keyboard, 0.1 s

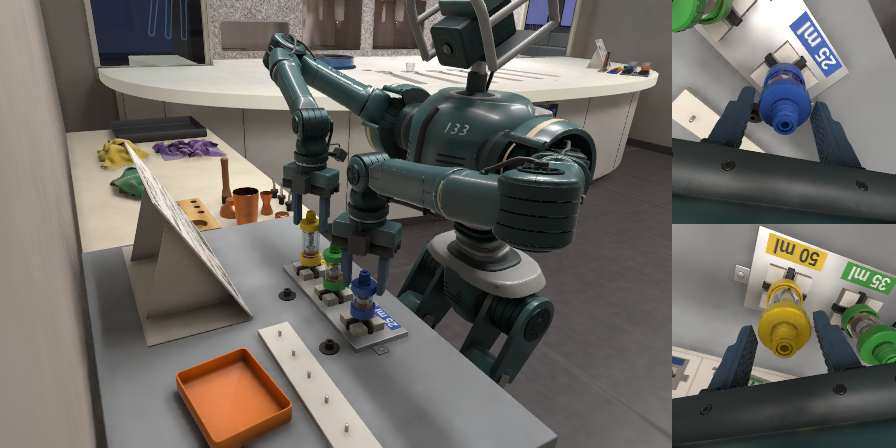R -43 413 940, 0 100 0, 86 1 -51, 54. L 63 446 747, 0 100 0, 91 0 -42, 54. Base. Camera 548, 1 41 91, 100 -3 0

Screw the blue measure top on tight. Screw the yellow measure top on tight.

R> q12 L> q12
